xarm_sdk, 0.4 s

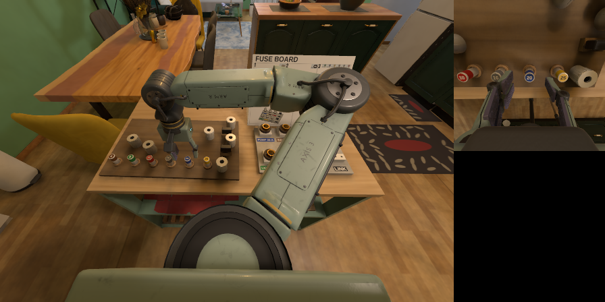R 546 153 94, 0 0 -100, -2 -100 0, 60. Base. Head 1 53. Camera 230 1 537, 60 1 -80, 1 -100 0
arm.set_servo_cartesian([546.4, 153.4, 93.8, -180.0, 0.0, -1.4])
arm.set_gripper_position(427)
base.move(0.0, 0.0, 0.0)
head.move(0.8, 53.4)

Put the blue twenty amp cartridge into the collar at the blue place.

arm.set_servo_cartesian([546.4, 152.1, 62.7, -180.0, -0.1, -1.5])
arm.set_gripper_position(257)
base.move(-0.1, -0.1, 0.0)
